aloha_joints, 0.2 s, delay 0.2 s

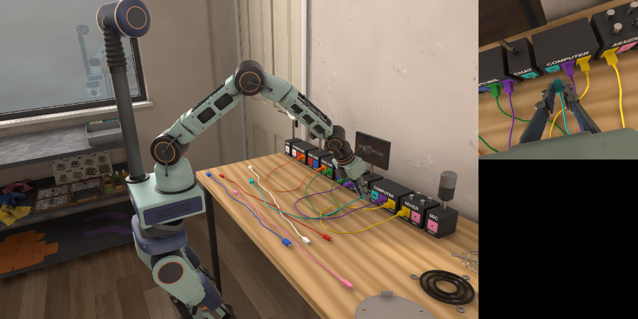R joints 35 47 11 88 18 19 -43, 668 -256 63, 51 -1 -86, -2 -100 -1, 18. Torso joints 387. Base. Camera -215 -1141 685, 37 85 -36, 90 -42 -6
[0.607, 0.818, 0.195, 1.540, 0.313, 0.336, -0.755, 0.13, 0.387, 0.000, 0.000, 0.000]

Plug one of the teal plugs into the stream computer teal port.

[0.587, 0.862, 0.192, 1.497, 0.308, 0.325, -0.751, 0.00, 0.387, 0.000, 0.000, 0.000]
